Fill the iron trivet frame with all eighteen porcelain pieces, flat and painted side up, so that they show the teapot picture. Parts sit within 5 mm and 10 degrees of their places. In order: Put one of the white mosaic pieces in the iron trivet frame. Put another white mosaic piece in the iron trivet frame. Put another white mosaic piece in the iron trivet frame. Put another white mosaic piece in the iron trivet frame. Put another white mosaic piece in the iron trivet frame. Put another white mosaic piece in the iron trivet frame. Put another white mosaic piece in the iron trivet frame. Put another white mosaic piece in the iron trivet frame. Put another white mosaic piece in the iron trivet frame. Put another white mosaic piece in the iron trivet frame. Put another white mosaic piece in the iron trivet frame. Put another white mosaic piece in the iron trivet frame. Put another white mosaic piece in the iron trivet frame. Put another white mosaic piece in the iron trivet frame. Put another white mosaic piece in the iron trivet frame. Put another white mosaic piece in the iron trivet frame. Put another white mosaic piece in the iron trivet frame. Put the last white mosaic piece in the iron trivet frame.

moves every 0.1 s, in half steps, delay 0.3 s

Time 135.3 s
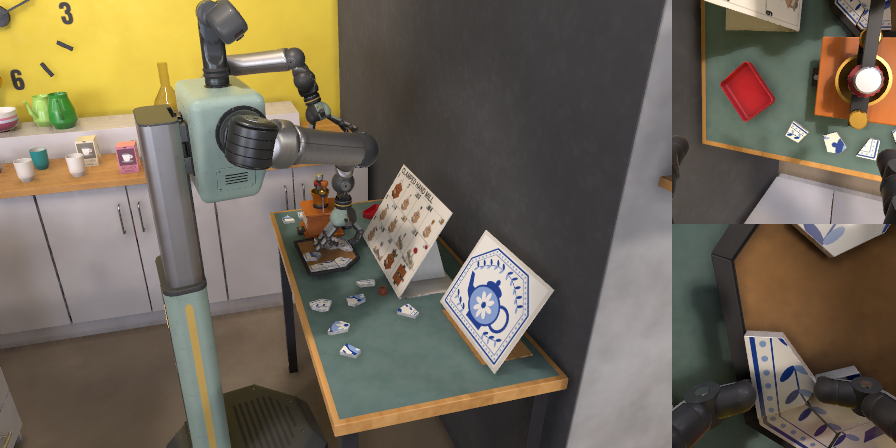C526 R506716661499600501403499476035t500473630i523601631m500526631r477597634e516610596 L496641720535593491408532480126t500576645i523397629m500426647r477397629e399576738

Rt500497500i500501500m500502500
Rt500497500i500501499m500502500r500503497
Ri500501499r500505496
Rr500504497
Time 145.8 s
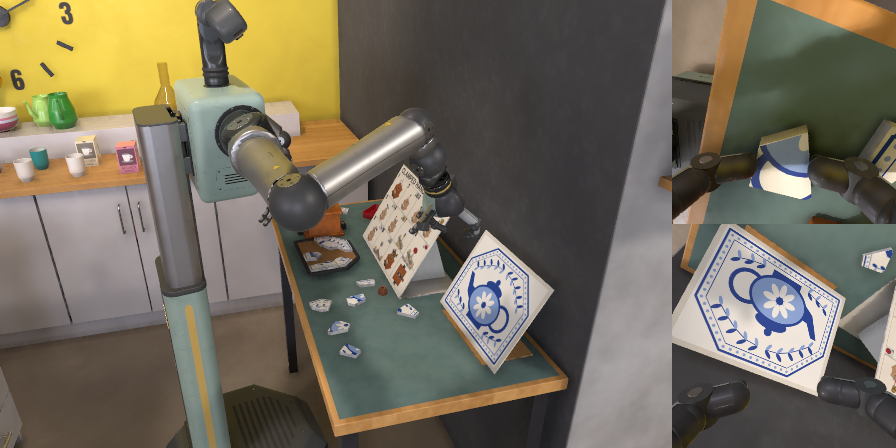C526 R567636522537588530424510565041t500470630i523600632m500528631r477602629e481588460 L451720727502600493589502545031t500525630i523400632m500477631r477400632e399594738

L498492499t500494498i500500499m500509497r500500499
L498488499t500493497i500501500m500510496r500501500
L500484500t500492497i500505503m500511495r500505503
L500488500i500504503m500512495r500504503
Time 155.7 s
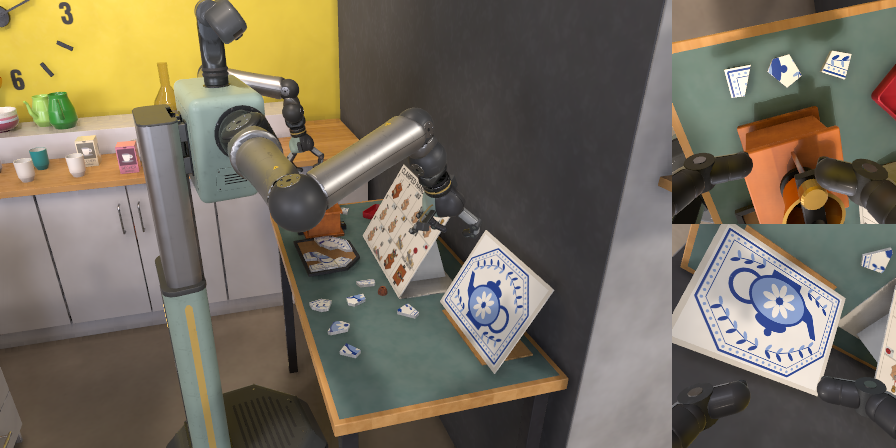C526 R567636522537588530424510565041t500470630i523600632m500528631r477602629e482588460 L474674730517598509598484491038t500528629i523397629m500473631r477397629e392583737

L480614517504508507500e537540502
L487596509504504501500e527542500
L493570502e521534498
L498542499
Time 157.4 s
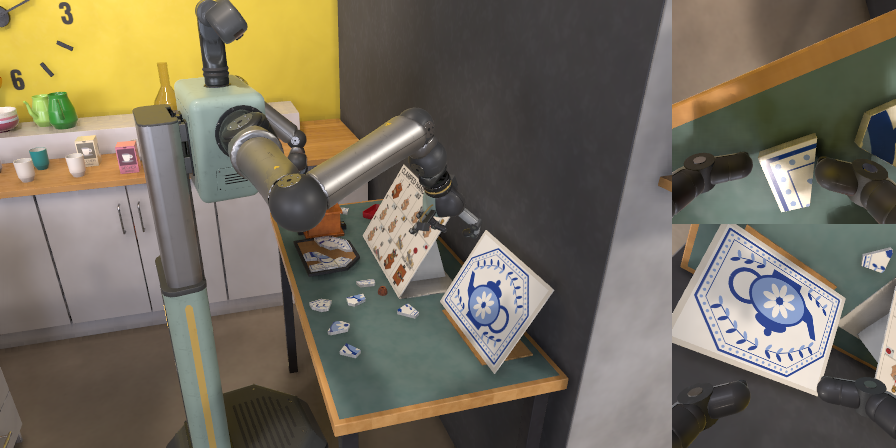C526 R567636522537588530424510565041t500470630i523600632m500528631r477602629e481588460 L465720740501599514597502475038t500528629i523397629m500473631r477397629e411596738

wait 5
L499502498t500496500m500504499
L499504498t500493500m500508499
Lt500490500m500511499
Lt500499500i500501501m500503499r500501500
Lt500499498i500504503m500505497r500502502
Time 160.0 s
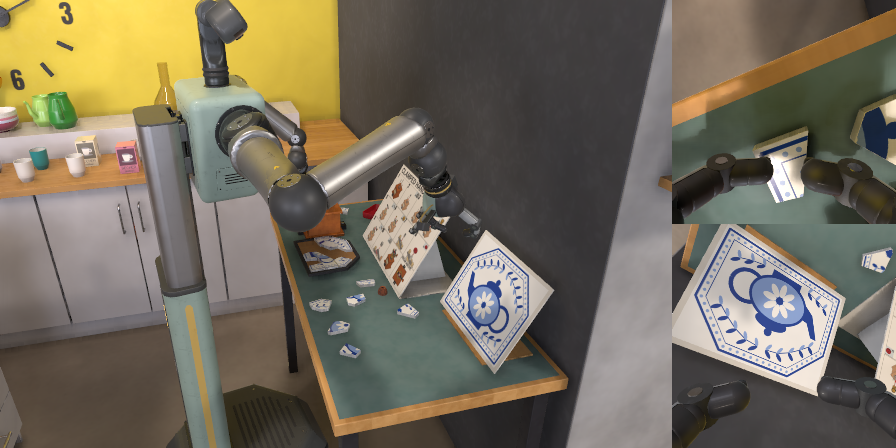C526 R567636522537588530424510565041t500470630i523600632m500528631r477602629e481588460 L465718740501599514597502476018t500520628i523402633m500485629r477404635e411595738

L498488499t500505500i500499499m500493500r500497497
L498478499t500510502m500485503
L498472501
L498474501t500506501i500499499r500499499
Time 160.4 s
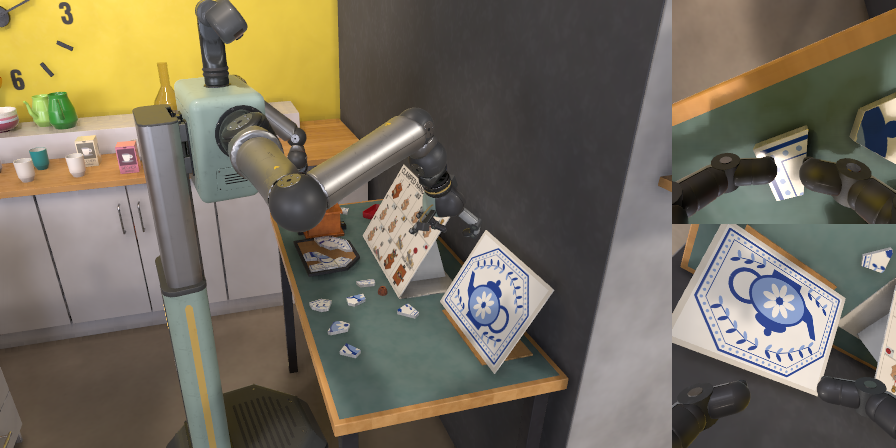C526 R567636522537588530424510565041t500470630i523600632m500528631r477602629e481588460 L465717739501599514597502476013t500519627i523400631m500488628r477400631e410595738

L498482499i500499500
hold
hold
hold
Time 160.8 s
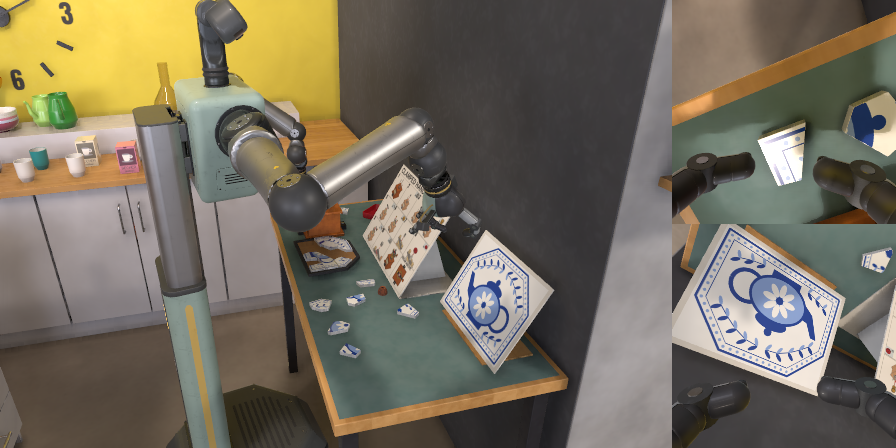C526 R567636522537588530424510565041t500470630i523600632m500528631r477602629e481588460 L465712740502599514597502476035t500527629i523398629m500474631r477398629e408593739

L498498499
L498496499
L498488499
L498482501
L495496503500496500500
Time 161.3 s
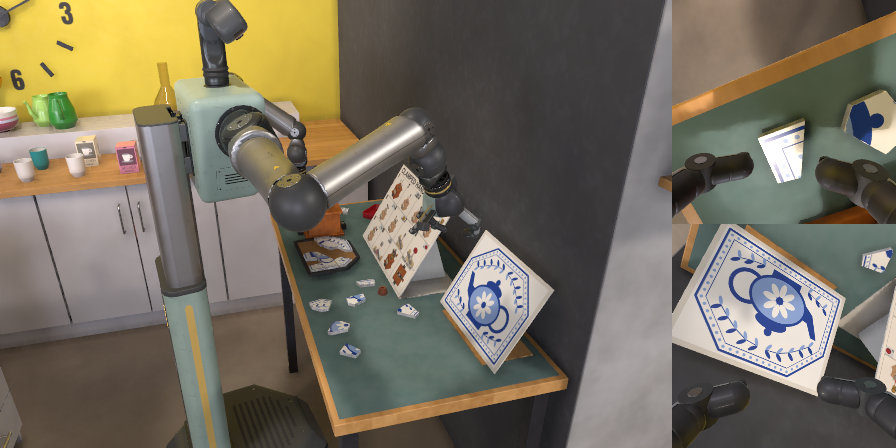C526 R567636522537588530424510565041t500470630i523600632m500528631r477602629e481588460 L465712740501599514597502476038t500529629i523397629m500473631r477397629e408593739

L493518504500494500500
L495528503
L498524501
L498516499
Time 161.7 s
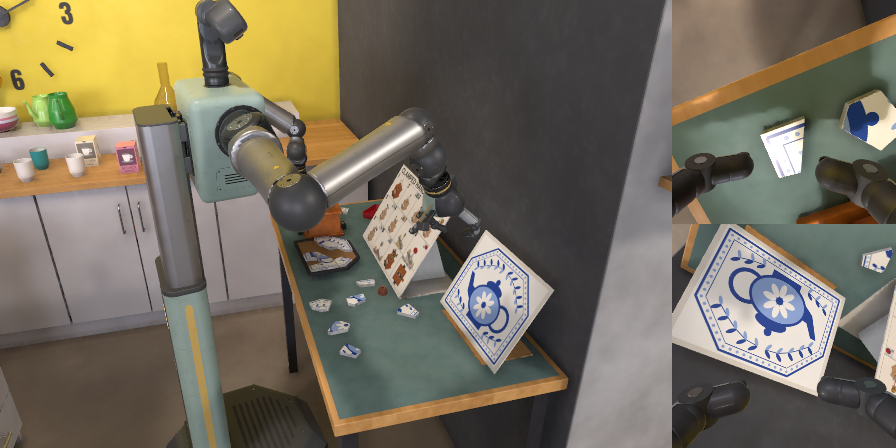C526 R567636522537588530424510565041t500470630i523600632m500528631r477602629e481588460 L465710740501599514597502477038t500529629i523397629m500473631r477397629e406593739

hold
hold
hold
L498508499
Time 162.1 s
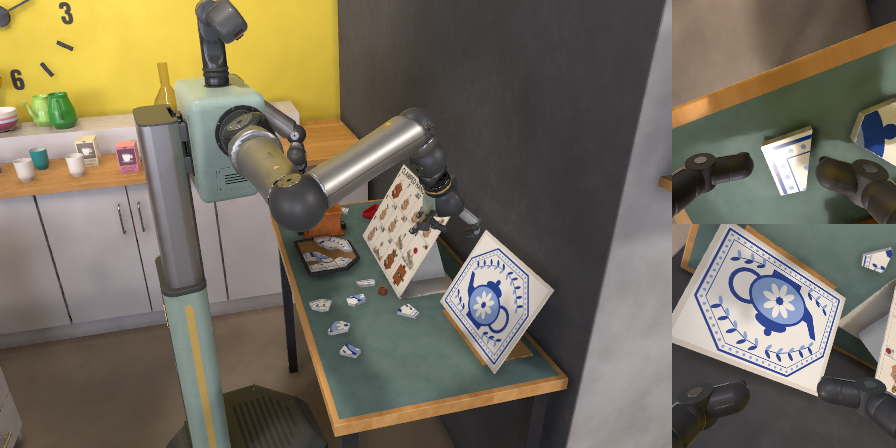C526 R567636522537588530424510565041t500470630i523600632m500528631r477602629e481588460 L465715740501599514598502478038t500529629i523397629m500473631r477397629e409595739

L498520499
L498522499
L498518501
L498510499
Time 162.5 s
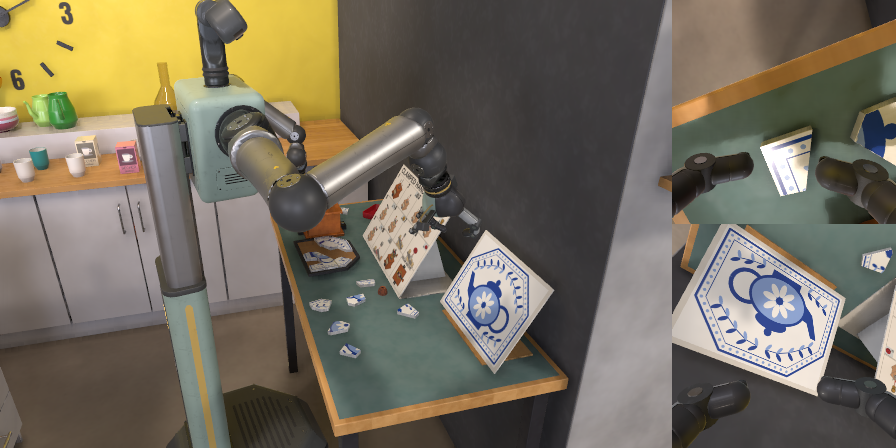C526 R567636522537588530424510565041t500470630i523600632m500528631r477602629e481588460 L465716740501599514598502478038t500529629i523397629m500473631r477397629e409595738

hold
L498498499
hold
Lt500496500m500502500
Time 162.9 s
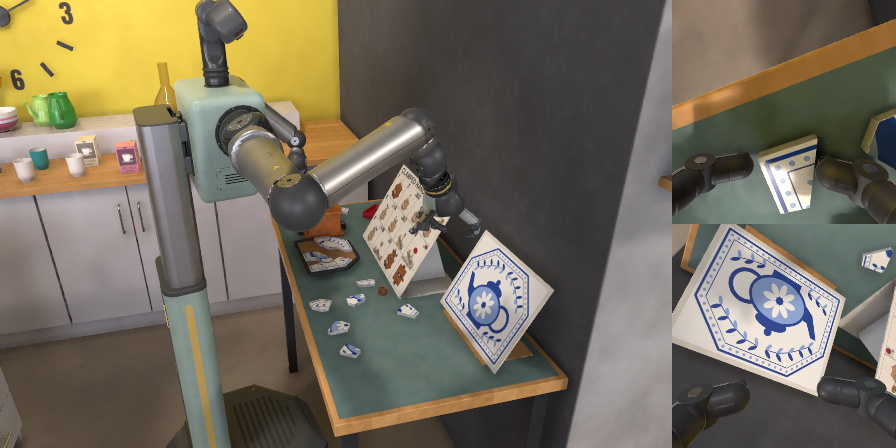C526 R567636522537588530424510565041t500470630i523600632m500528631r477602629e481588460 L464720740501599514598502478038t500529629i523397629m500473631r477397629e411597738

L498502501t500493500m500505500
L498504501m500509500
Lt500501500m500505500
Lt500498499i500502502m500506498r500502502
L498502499498500499500i500503503m500505497r500504503
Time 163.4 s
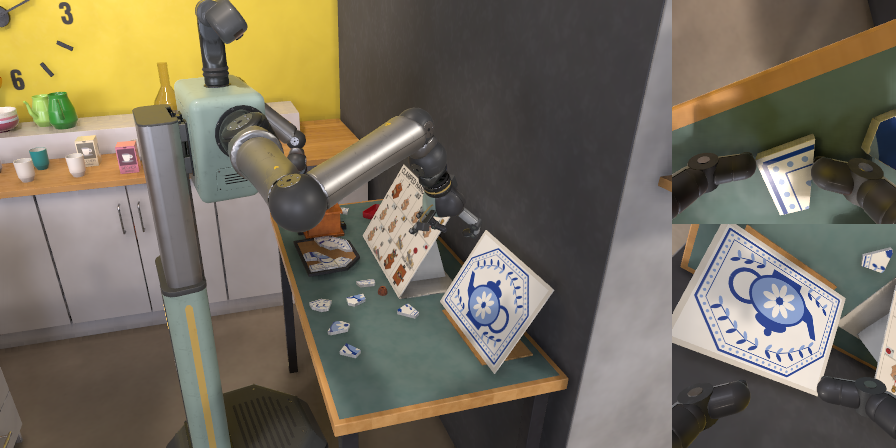C526 R567636522537588530424510565041t500470630i523600632m500528631r477602629e481588460 L464720740501599514598502478032t500525629i523397629m500476631r477397629e411597738

Lt500496498m500505497r500504504
Lr500504504
hold
L498498499t500497499i500501501r500501501
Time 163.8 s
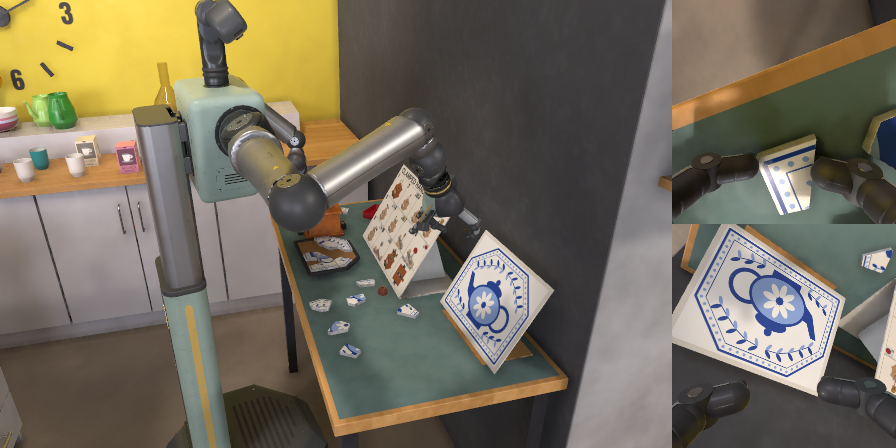C526 R567636522537588530424510565041t500470630i523600632m500528631r477602629e481588460 L464720740501599514598502478031t500526629i523399631m500477630r477400631e411597738

L498494499
L498488501
L498484501t500496499i500501501m500507498
L498488499
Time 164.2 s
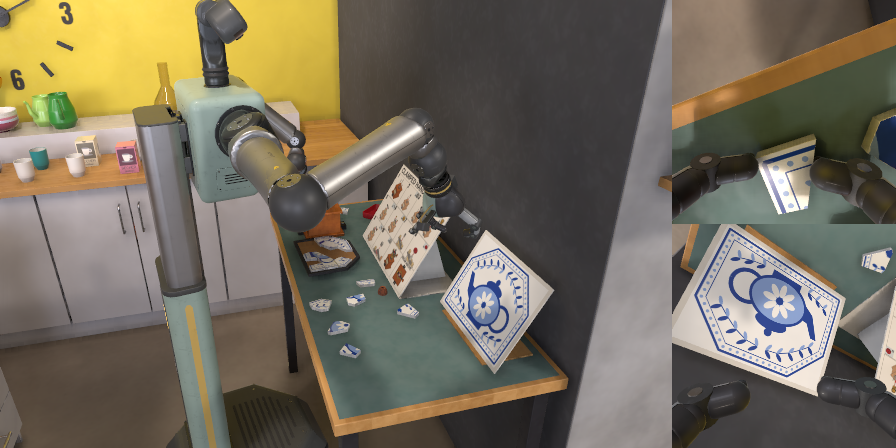C526 R567636522537588530424510565041t500470630i523600632m500528631r477602629e481588460 L464720740501599514598502478031t500525628i523400632m500477630r477402634e411597738

Lt500495498i500501501m500508497
Lt500494498i500502501m500509497r500501501
Lt500493497m500510496
L498498499
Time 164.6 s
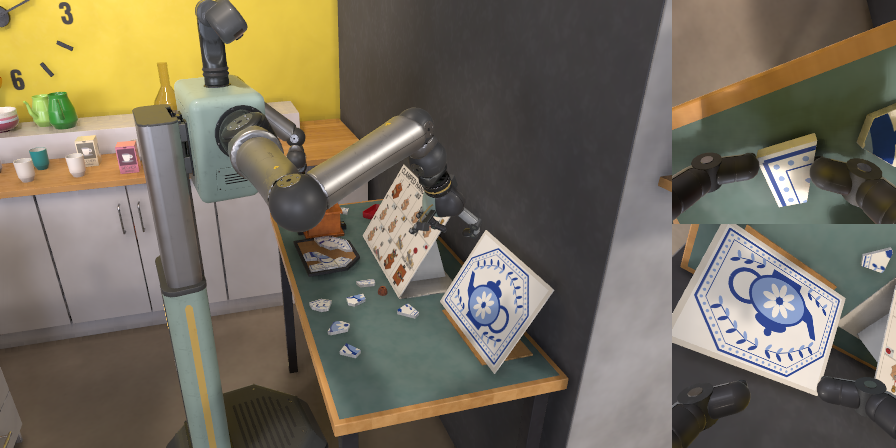C526 R567636522537588530424510565041t500470630i523600632m500528631r477602629e481588460 L464718740501599514598502478031t500525629i523402633m500477630r477402633e409596738

L496486499t500492497i500505503m500512495r500501501
L493472496e491484502
L482450491498500499500t500491496i500505504m500514494r500502501
L466432480496500499500
L444422463496498501500t500490495i500503502m500516493r500501501
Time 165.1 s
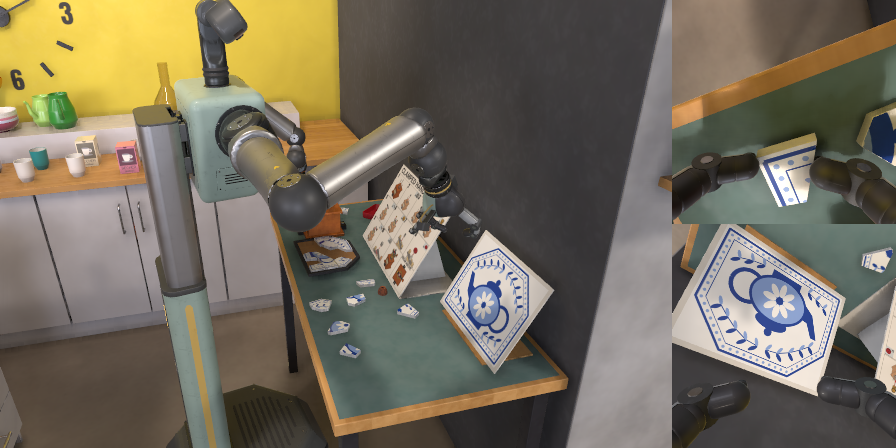C526 R567636522537588530424510565041t500470630i523600632m500528631r477602629e481588460 L464717740501599513598502478030t500525629i523405635m500477631r477403634e409595738

L430422447496500501500t500489495i500504502m500517492r500505503
L437436423496506501500
L455452402495512503500t500488494i500502501m500518491r500503502
L482472389495516503500i500502501m500519491r500504503
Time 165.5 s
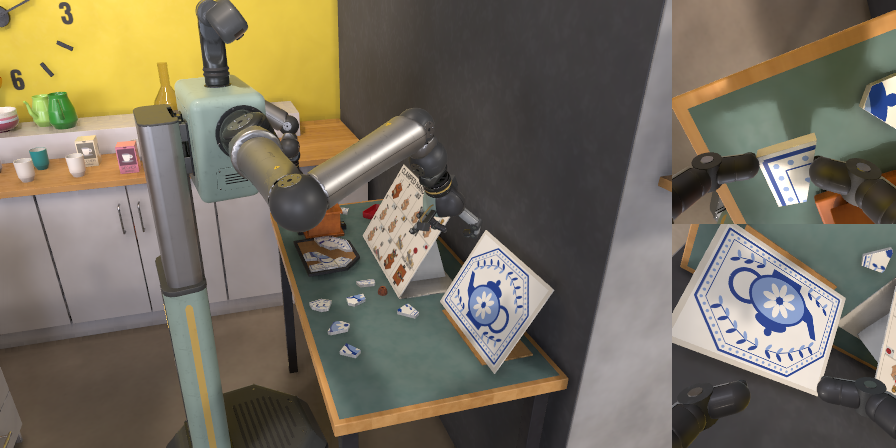C526 R567636522537588530424510565041t500470630i523600632m500528631r477602629e481588460 L457704736501599511598501479030t500525629i523409638m500477631r477405635e396590738

L501488382495518503500t500487493m500520490r500505503
L515502384495518503500i500502502r500504502
L524508388495516503500t500486493i500502502m500521489e623506513
L529512398495512503500i500503502r500503501e636506506
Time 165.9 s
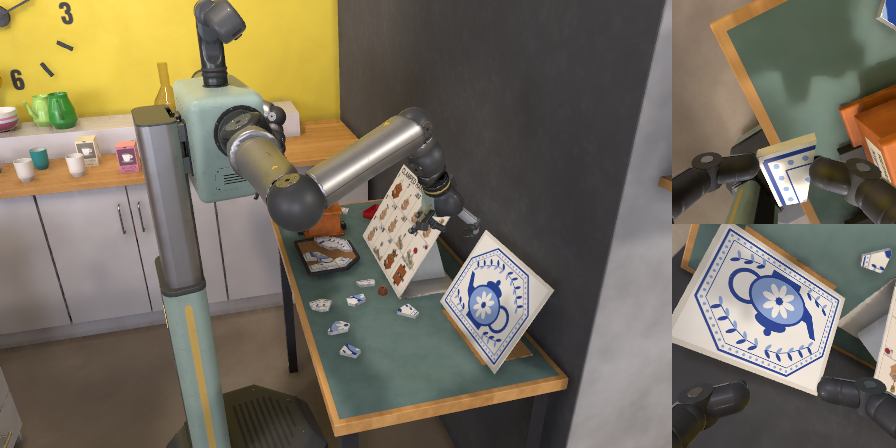C526 R566636521537588530424510565041t500470630i523600632m500528631r477602629e482588460 L448693715502600508596501471030t500525629i523413640m500477631r477410639e387589736

L532514411496508501500t500485492i500502501m500522488r500503502
L536520419496502501500
L540526426496492501500i500502501m500524487r500503502
L548536441494476498500t500484491m500524486
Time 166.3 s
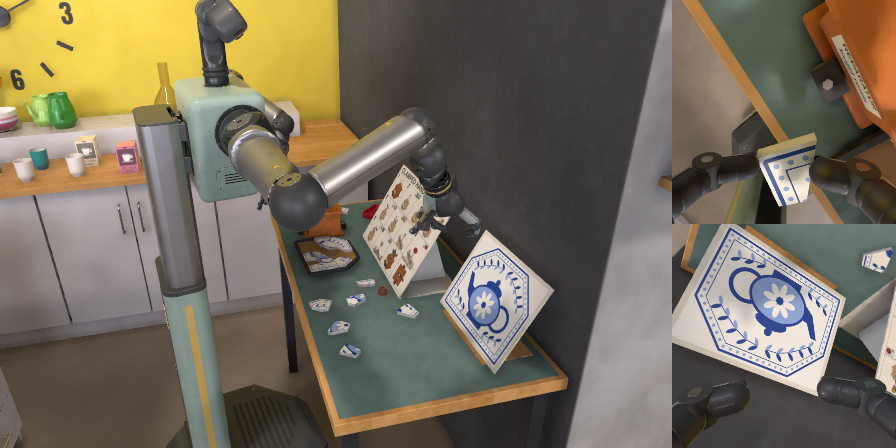C526 R567636522537588530424510565041t500470630i523600632m500528631r477602629e482588460 L453695692501600505592502460030t500525629i523415642m500477631r477415641e411591739

L551544459494464498500
L541548474494466498500t500483490i500503501m500526485r500502501
L525546486496478499500e525524486
L509532496496488499500i500503501r500502501
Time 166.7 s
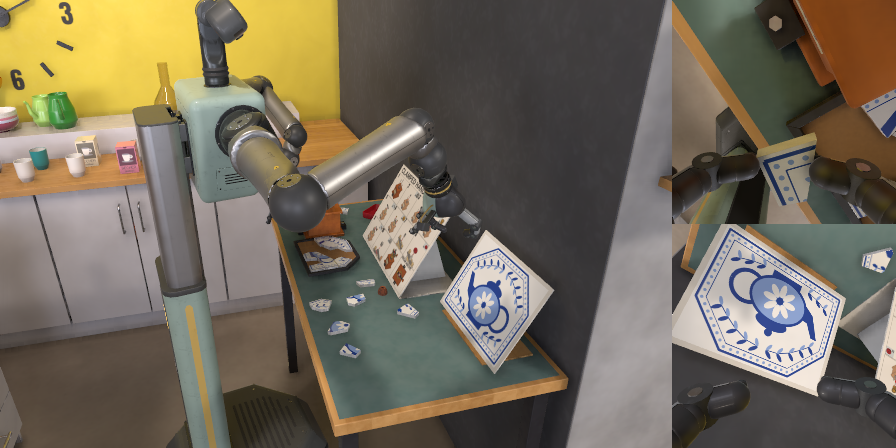C526 R567636521537588530424510565041t500470630i523600632m500528631r477602629e481588460 L463701676500600503594501467030t500525630i523417643m500477631r477418643e435597734

L502518501
L498508499
hold
hold
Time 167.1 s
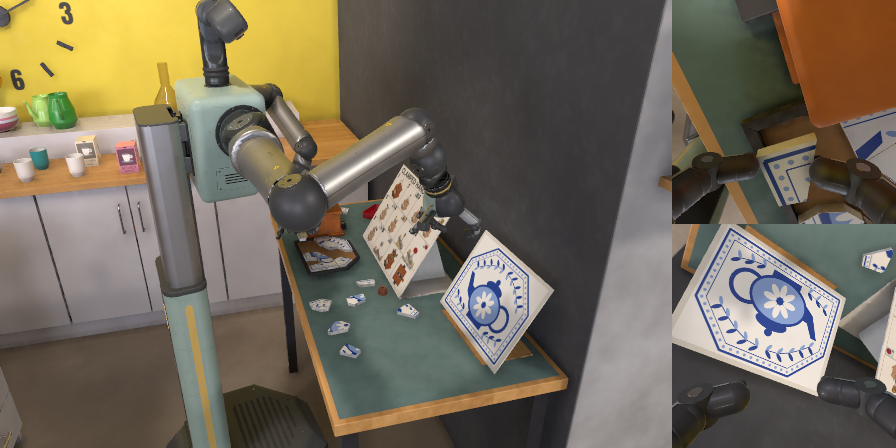C526 R567636521537588530424510565041t500470630i523600632m500528631r477602629e481588460 L470710672500600500599500485030t500525630i523421644m500477631r477420644e442602730

hold
L498504501505500497500
L498508501511500497500
L496510501511500497500
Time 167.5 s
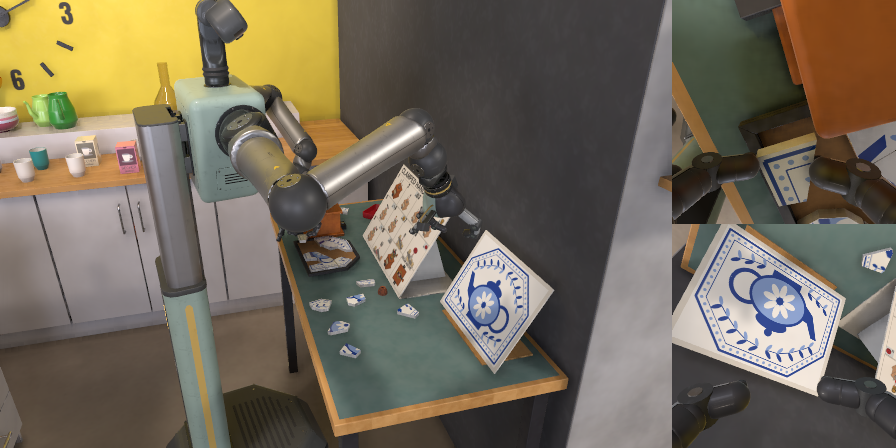C526 R567636521537588530424510565041t500470630i523600632m500528631r477602629e481588460 L470711672500600499599500485030t500525630i523421644m500477631r477420645e441603730

L498512499507500498500
L498514501
L498514501
L498512501
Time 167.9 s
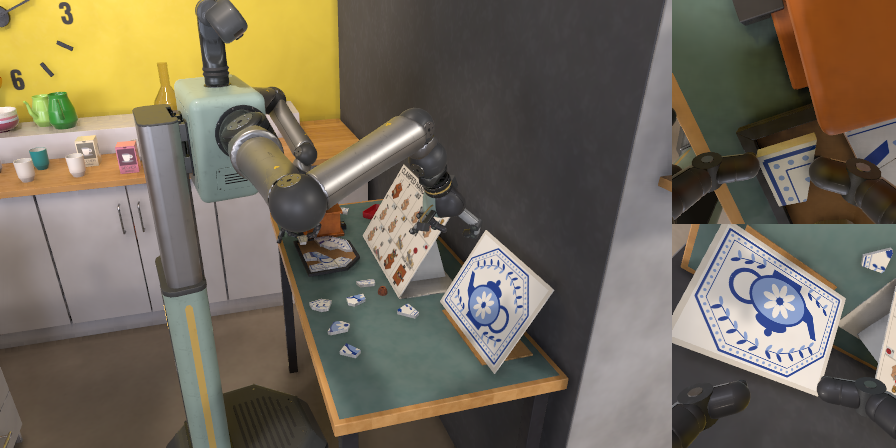C526 R567636521537588530424510565041t500470630i523600632m500528631r477602629e481588460 L470713672502600506599499485030t500525630i523421644m500477631r477420645e445605728

L495508503
L495504503
L495502503
hold
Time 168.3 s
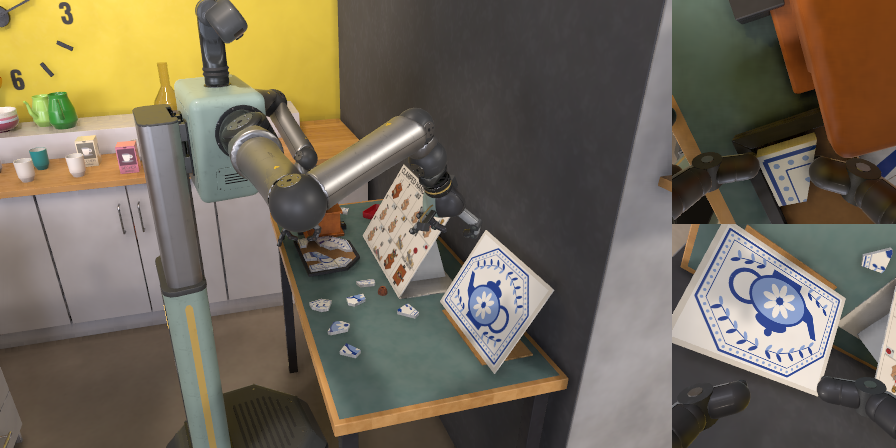C526 R567636521537588530424510565041t500470630i523600632m500528631r477602629e481588460 L470716672502600506599499485030t500525630i523421644m500477631r477420645e446607728

hold
hold
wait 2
L495500503
hold
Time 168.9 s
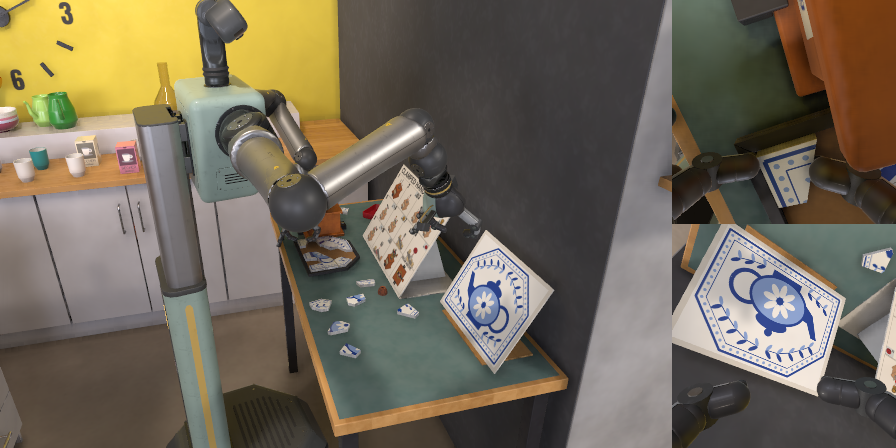C526 R567636521537588530424510565041t500470630i523600632m500528631r477602629e481588460 L469717672502600506599499485030t500525630i523421644m500477631r477420645e445607728

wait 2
Lt500490495m500514494
Lt500499500m500501500
Lt500501500m500499500
hold
Lt500502500m500498500
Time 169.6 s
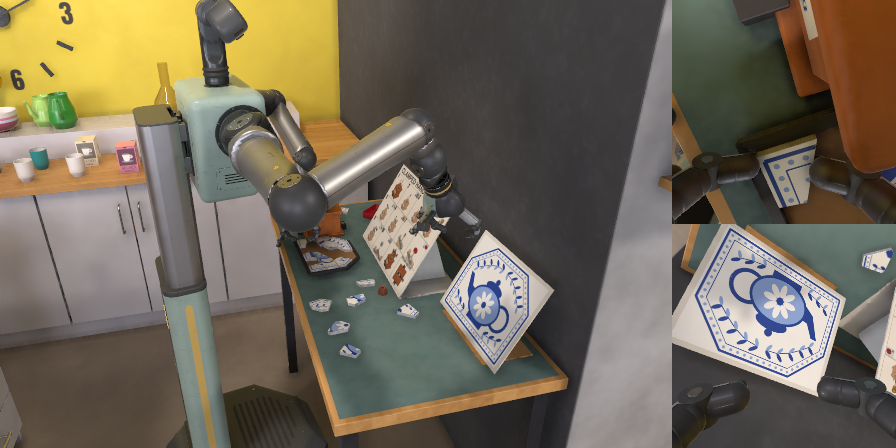C526 R567636521537588530424510565041t500470630i523600632m500528631r477602629e481588460 L469717672502600506599499485030t500525630i523421644m500477631r477420645e444607728

Lm500498500
Lt500502500i500489494m500498500r500490494
Li500486492r500486492
Li500486492r500484489
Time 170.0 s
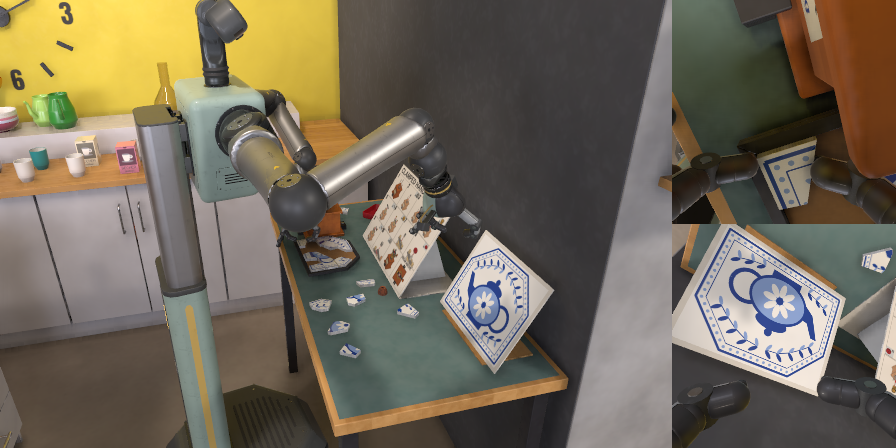C526 R567636521537588530424510565041t500470630i523600632m500528631r477602629e481588460 L469717673502600506599499485032t500526630i523421644m500476631r477420645e444607728

Li500488492r500487491
Li500490493r500490492
Li500492494
hold
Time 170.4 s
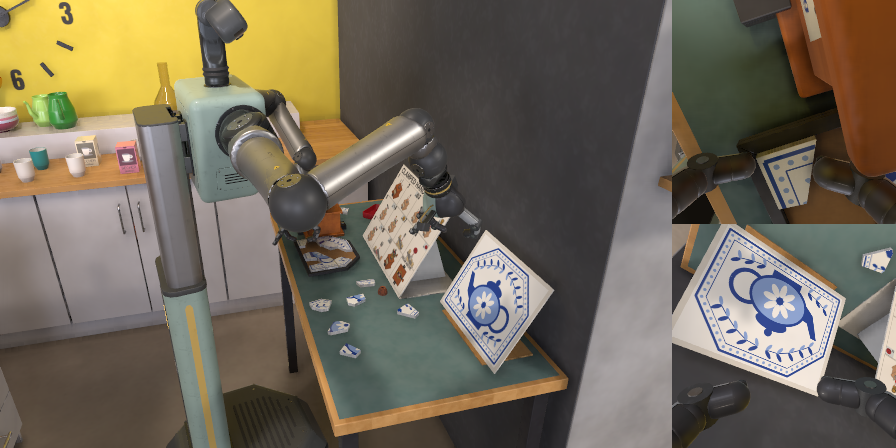C526 R567636521537588530424510565041t500470630i523600632m500528631r477602629e481588460 L469717673502600506599499485035t500527629i523407637m500474631r477406636e444607728

L498496499t500503499i500498498m500497499r500497497
L498488501t500506500m500493500
L497472503t500508502m500492502
L496454505i500498498
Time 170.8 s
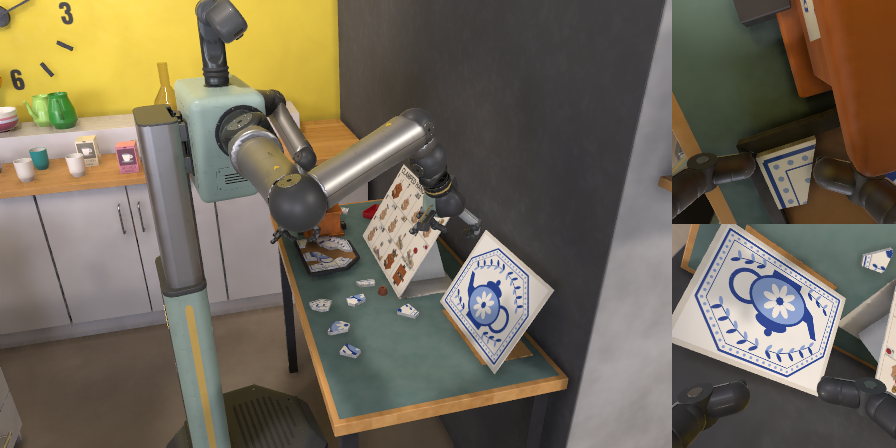C526 R567636521537588530424510565041t500470630i523600632m500528631r477602629e481588460 L469717673502600506599499485036t500528629i523398630m500474631r477400632e444607728

L493430517499504502500i500497497
L484408533499506502500e464436525
L478412548499508502500
L472432554499510502500
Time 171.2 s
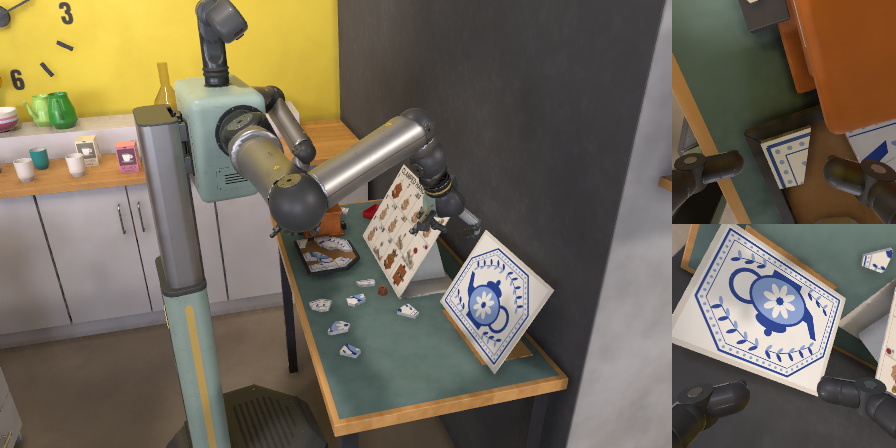C526 R567636521537588530424510565041t500470630i523600632m500528631r477602629e481588460 L468709673502600506599499484050t500535631i523400631m500467633r477400632e444604729

L470454562499510502500
L469464572498512499500
L468470580499512498500
L470470583497508495500
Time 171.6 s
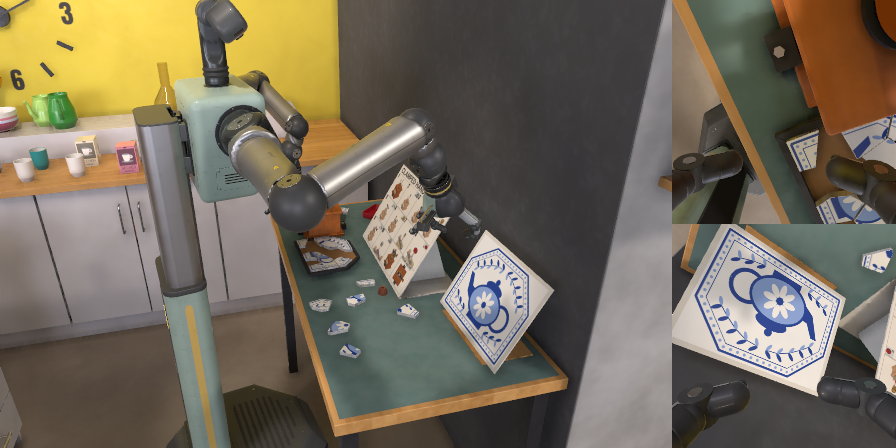C526 R567636521537588530424510565041t500470630i523600632m500528631r477602629e481588460 L464692683502600505598500478052t500536631i523400631m500466633r477400632e431592736

L474472584497504495500
L478472585499500496500
L489476595499496496500
L504484609501494496500
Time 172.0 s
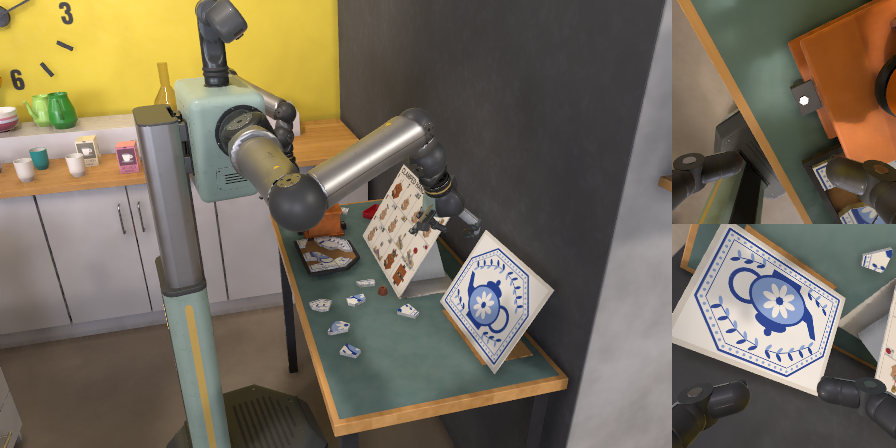C526 R567636522537588530424510565041t500470630i523600632m500528631r477602629e481588460 L458685701504600503596497471052t500536631i523400631m500466633r477400632e403588739

L520498610502496501500
L541518597502502507500
L561542578501506513500
L578562560500510515500e636498518
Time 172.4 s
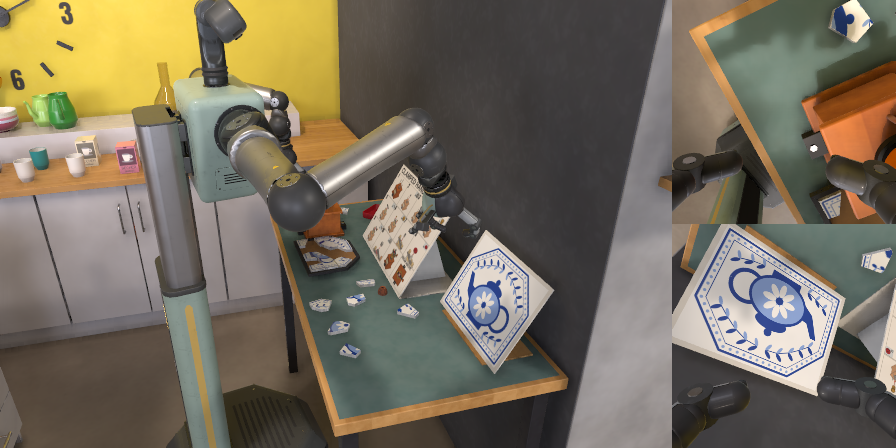C526 R567636521537588530424510565041t500470630i523600632m500528631r477602629e481588460 L456681723507600503596494474052t500536631i523400631m500466633r477400632e384587736

L586578541501512513500e648504507
L586586525502514507500
L568588509501512502500
L547582503500508500500
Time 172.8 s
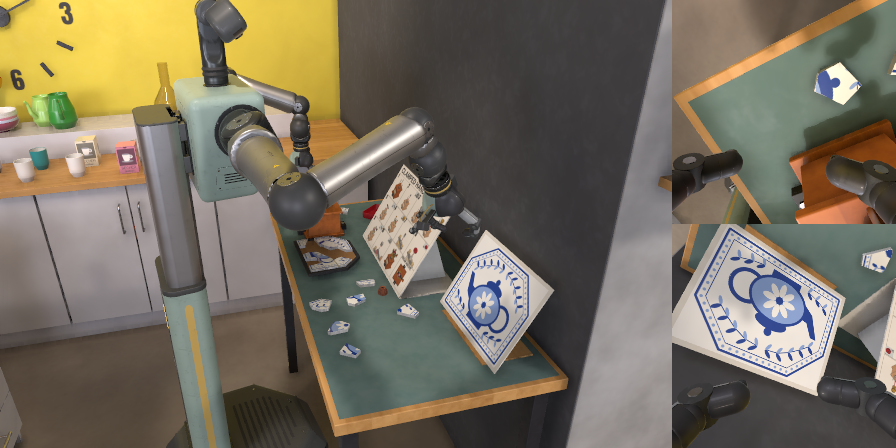C526 R567636522537588530424510565041t500470630i523600632m500528631r477602629e482588460 L471692739498600502595503468052t500536631i523400631m500466633r477400632e403587739

L525566501500504500500
L508542500
L501524498
L499510498
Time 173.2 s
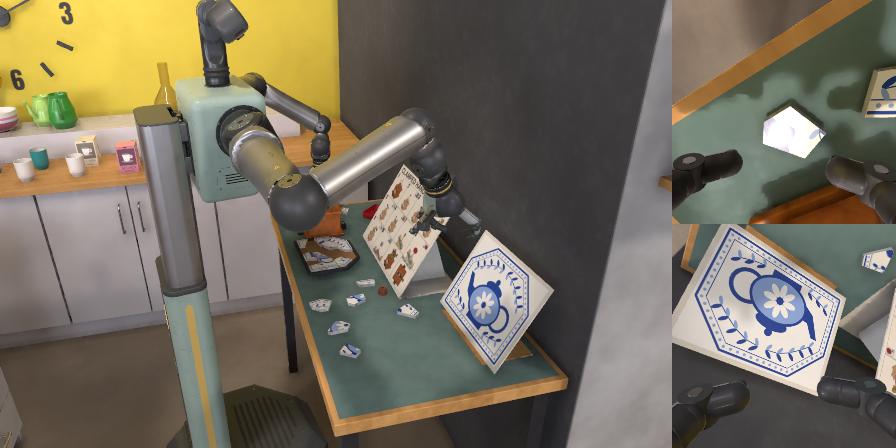C526 R567636522537588530424510565041t500470630i523600632m500528631r477602629e481588460 L484710742495600502592506461052t500536631i523400631m500466633r477400632e427593736

hold
L498498499
hold
hold
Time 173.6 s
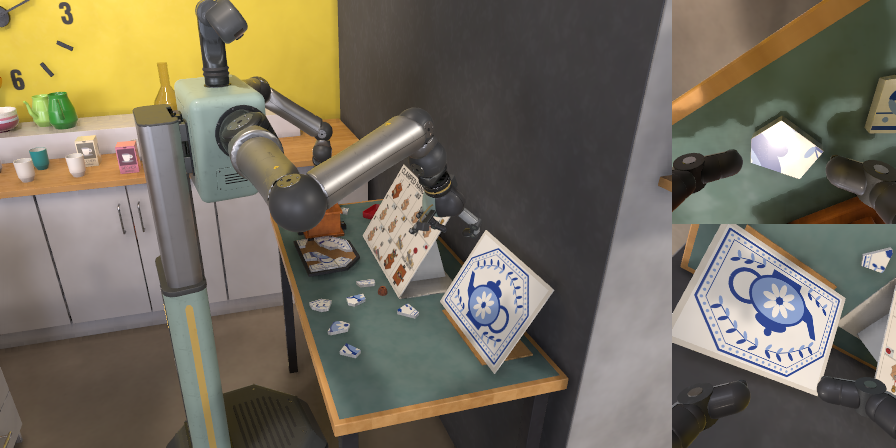C526 R567636522537588530424510565041t500470630i523600632m500528631r477602629e481588460 L485715741495600502592506461052t500536631i523400631m500466633r477400632e431597735

hold
L498498499
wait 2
L498508499
L499516498
L499516498498502499500
L498512499
L498510501500500500500
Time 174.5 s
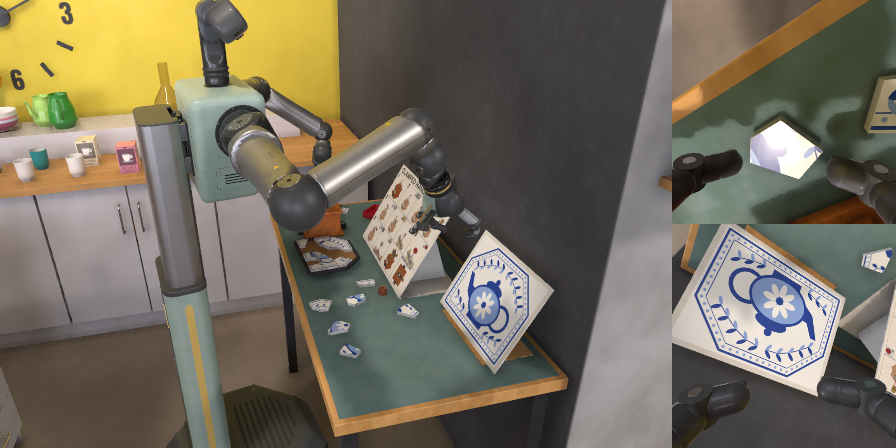C526 R567636522537588530424510565041t500470630i523600632m500528631r477602629e481588460 L485715741495600502592505461052t500536631i523400631m500466633r477400632e431597735

L498510499
L498508499
L498502499
hold
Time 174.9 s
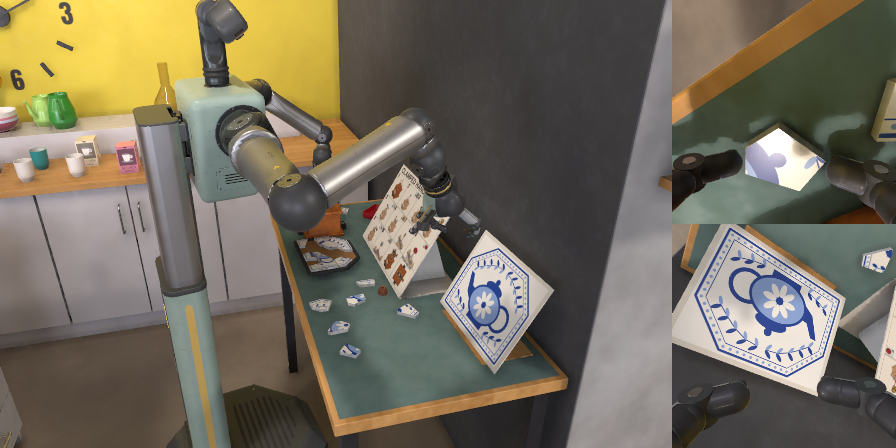C526 R567636522537588530424510565041t500470630i523600632m500528631r477602629e481588460 L485719741495600502592505460052t500536631i523400631m500466633r477400632e432599735

L498498499
Lt500497498i500498498m500502498r500497498
L498502499t500494498m500505498
Lm500505498
L496502499t500498500r500499499
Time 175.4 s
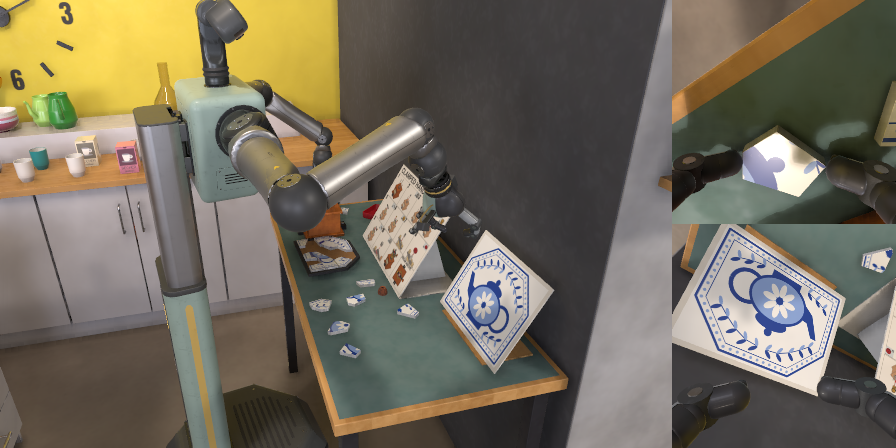C526 R567636522537588530424510565041t500470630i523600632m500528631r477602629e481588460 L485720741495600502592505460052t500536631i523400631m500466633r477400632e433599734

Lt500498500i500499499m500506499r500502502
Lr500504503
Li500500499m500505500r500504504
Li500499499
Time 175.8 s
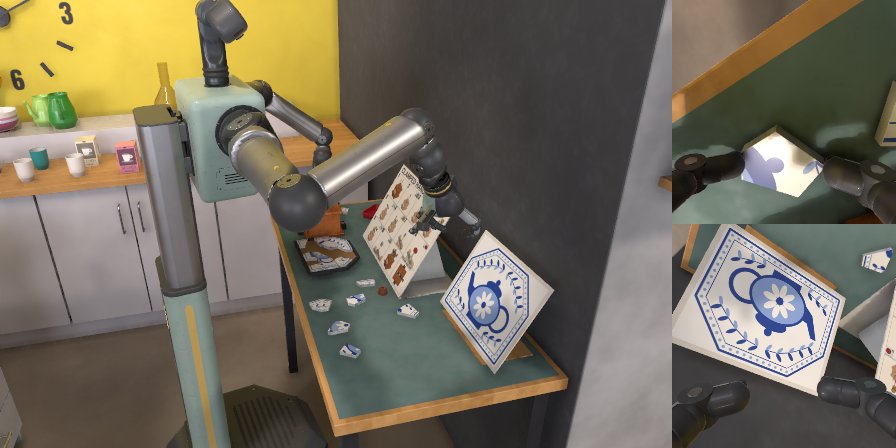C526 R567636521537588530424510565041t500470630i523600632m500528631r477602629e481588460 L485720741495600502592505460048t500534630i523401632m500468631r477398629e433600734

Lm500504500r500503502
Lt500497499i500498498r500501501
hold
L498498499r500501501
L498496501r500499499
L498490501t500495498m500506498
L498484499t500495497m500506497r500499499
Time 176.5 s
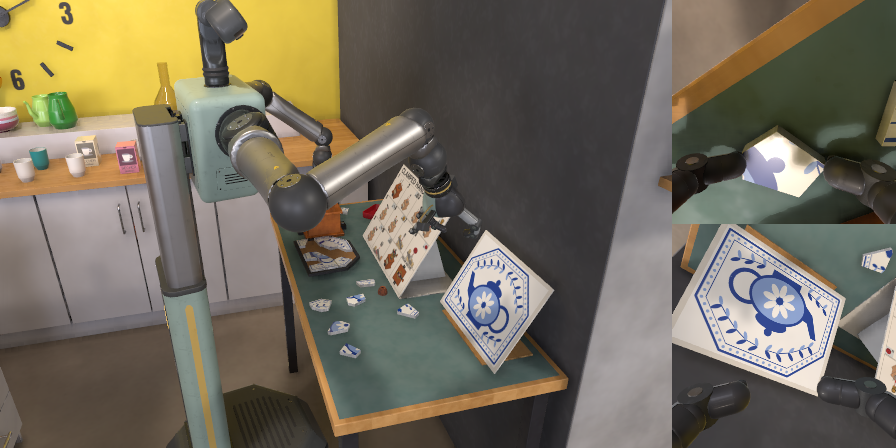C526 R567636521537588530424510565041t500470630i523600632m500528631r477602629e481588460 L485720741495600502592506460048t500534630i523405636m500469631r477402633e433600734

L498488499i500496497m500507497r500502501
L498494499t500495498m500508497r500503502
Li500497498m500509497r500504503
Lt500494498i500499499m500510496r500503503
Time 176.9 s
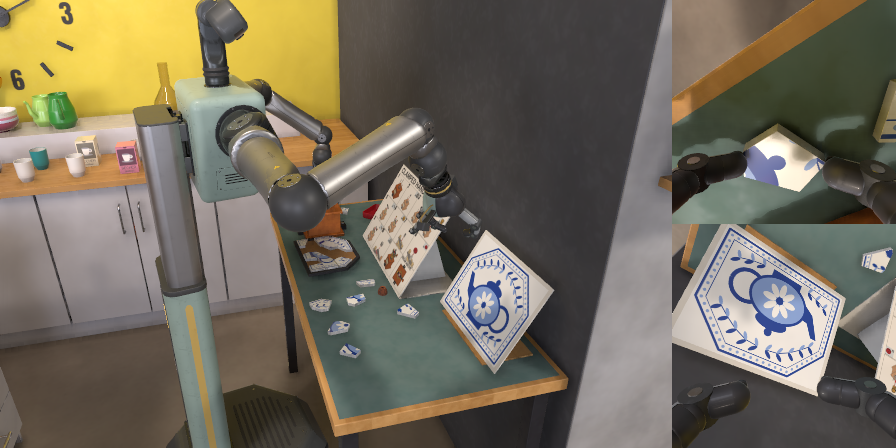C526 R567636522537588530424510565041t500470630i523600632m500528631r477602629e481588460 L485718741495600502592505460046t500533630i523406636m500469631r477402633e432599735

L498496499
L498488499t500493497i500501501m500512495r500502502
L498474499t500492497i500503502m500513495r500498499
L500450500
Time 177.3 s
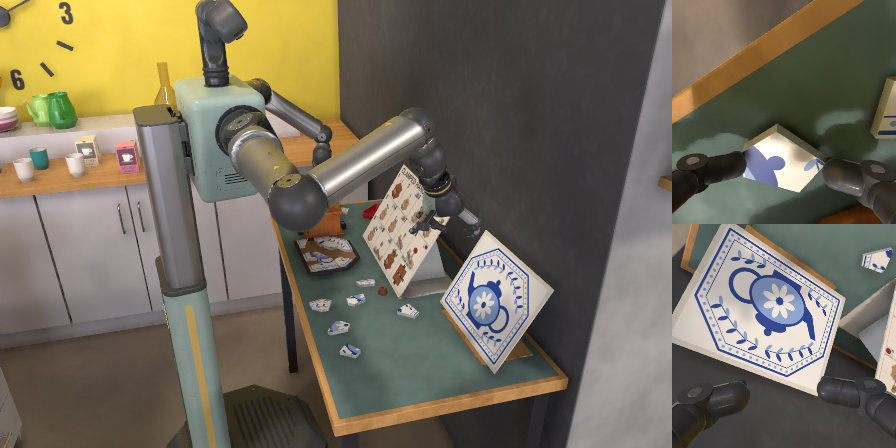C526 R567636522537588530424510565041t500470630i523600632m500528631r477602629e481588460 L485718741495600502592505460046t500533629i523403634m500469631r477405636e432598735

L501426498t500491497i500502501m500514494r500498499
L502402494498496501500i500503502m500515494
L505382491498494499500t500490496i500504503m500516493e475446507
L507378483497492489500i500505503m500517493r500501501
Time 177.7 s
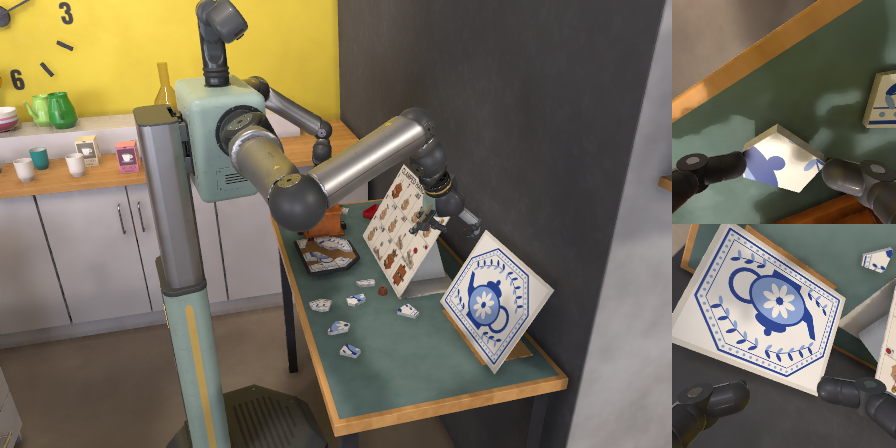C526 R567636522537588530424510565041t500470630i523600632m500528631r477602629e481588460 L485712741495600502592505460046t500533629i523406636m500469631r477406636e429596736

L509378476495490480500t500489496m500518492r500503502
L511384463493486475500
L519386449491480474500t500488496i500503502m500519492r500501501
L528406431488476484500t500487495i500503502m500520491r500503502
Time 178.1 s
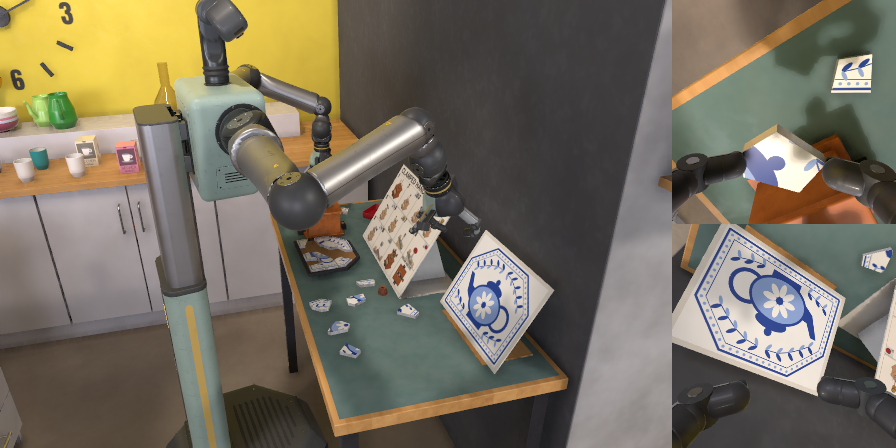C526 R567636522537588530424510565041t500470630i523600632m500528631r477602629e481587460 L487688739499600500593501464046t500533629i523410639m500469631r477405636e421585738

L539424415486472492500
L546442399485470502500t500486495i500503502m500522490r500501501e554466495
L547458389485470510500i500503501r500502501e583446486
L541468387489470516500t500485494i500503501m500523489e600440477
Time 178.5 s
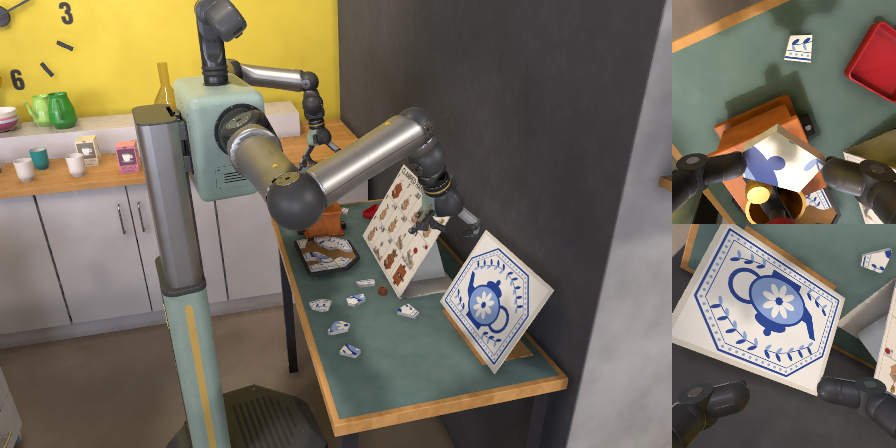C526 R566636522537588530424510565041t500470630i523600632m500528631r477602629e481587460 L491665728516599496596483478046t500533629i523413641m500469631r477408638e409581739

L534478381493472519500e612440466
L524494380498478520500i500502501m500525488r500503502e614456458
L517506376501482519500t500484493m500526487r500504502e618484451
L507530383504494516500
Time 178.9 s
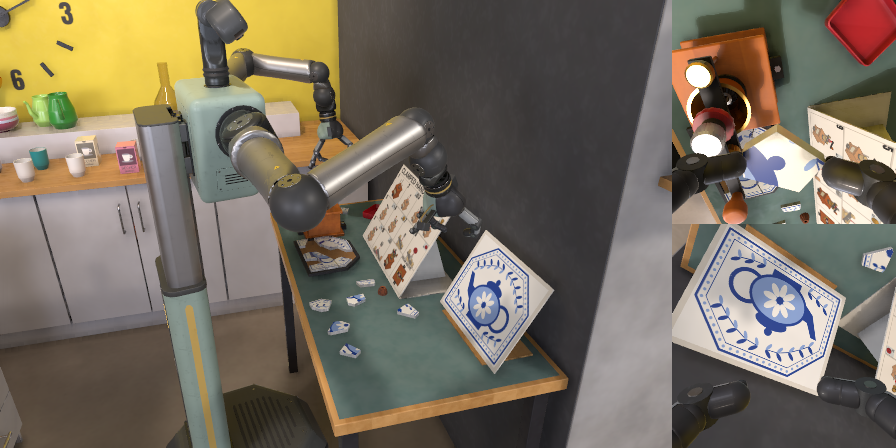C526 R567636522537588530424510565041t500470630i523600632m500528631r477602629e481588460 L502654704513599489599487502046t500533630i523417643m500469631r477411640e424571736

L497554389504508514500t500483492i500502501m500527486
L487576407502522507500i500503501r500504502
L483594422499532502500
L479604442498534499500i500502501r500505502
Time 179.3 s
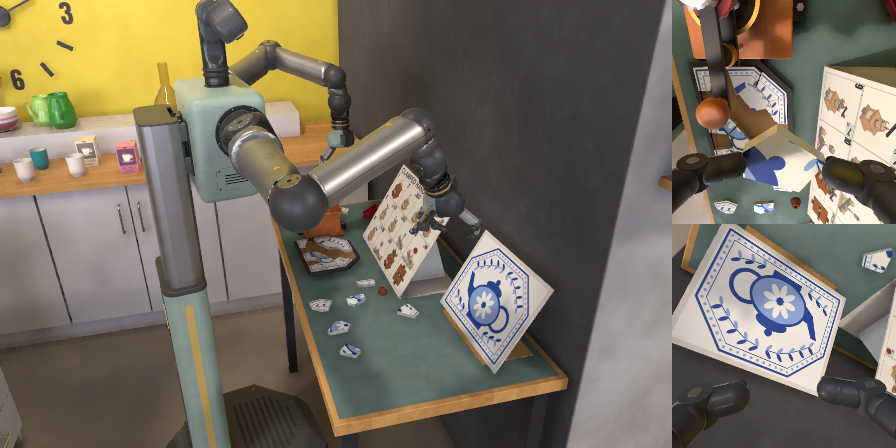C526 R567636521537588530424510565041t500470630i523600632m500528631r477602629e481588460 L506657678500600491599501514046t500533630i523419643m500469631r477415642e449566726

L480612455497534497500e541564474
L483616466495528496500e532566476
L486618475494520498500
L491602487497512497500
